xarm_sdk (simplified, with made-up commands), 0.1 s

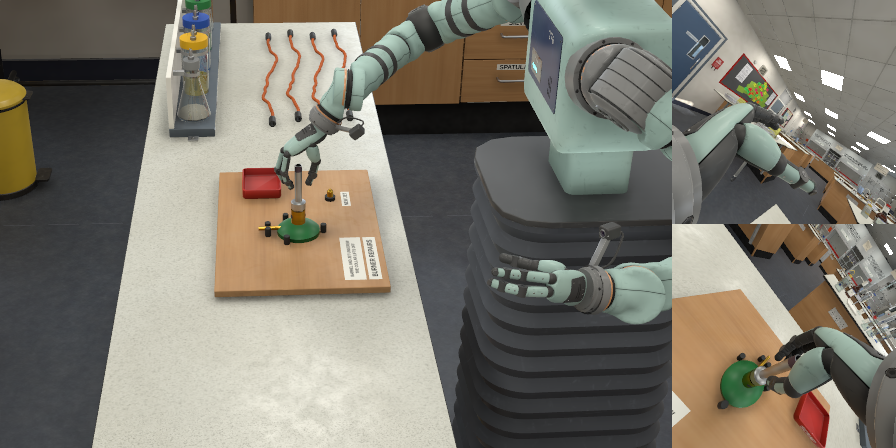R 466 -189 131, -1 0 -100, 99 15 -1, 22, tips 13 22 104, 20 57 105, 6 57 105. L 233 484 357, 92 -37 11, -32 -90 -30, 81, tips 13 10 103, 18 -89 104, 3 -89 105. Base. Camera 556 1698 1145, -7 -86 -51, -100 8 1
right.set_servo_cartesian([466.0, -188.8, 130.6, -179.4, -0.1, 98.9])
right.set_gripper_position(236)
right.move_thumb(13.0, 22.1, 103.7)
right.move_index(20.3, 57.4, 104.8)
right.move_middle(5.5, 56.8, 105.0)
left.set_servo_cartesian([232.7, 484.2, 357.4, -70.1, -71.2, -130.5])
left.set_gripper_position(850)
left.move_thumb(12.7, 10.3, 103.3)
left.move_index(17.8, -89.0, 104.3)
left.move_middle(3.4, -89.5, 105.3)
base.move(0.0, 0.0, 0.0)

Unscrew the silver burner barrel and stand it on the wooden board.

right.set_servo_cartesian([467.0, -189.0, 131.5, -179.9, 0.0, 71.4])
right.set_gripper_position(237)
right.move_thumb(13.2, 22.5, 103.8)
right.move_index(20.3, 57.3, 104.9)
right.move_middle(5.5, 56.7, 105.0)
left.set_servo_cartesian([232.9, 484.5, 357.2, -70.0, -71.2, -130.5])
base.move(0.0, -0.1, 0.0)
